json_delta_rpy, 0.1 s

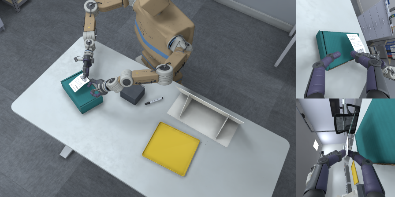R 604 48 149, 58 80 -11, -12 -5 -99, 0, tips 0 -5 145, 0 7 146. L 623 161 174, 39 -63 -67, -10 -75 65, 25, tips 0 21 146, 0 -20 146. Base. Camera 931 1078 1602, -33 -41 -85, -83 56 5

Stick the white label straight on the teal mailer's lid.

{"right": {"position": {"x": 0.9, "y": 1.6, "z": -10.0}, "rotation": {"roll": -0.1, "pitch": 4.0, "yaw": 0.0}}, "left": {"position": {"x": 15.5, "y": -3.0, "z": -9.2}, "rotation": {"roll": 0.0, "pitch": 1.2, "yaw": 3.5}}}
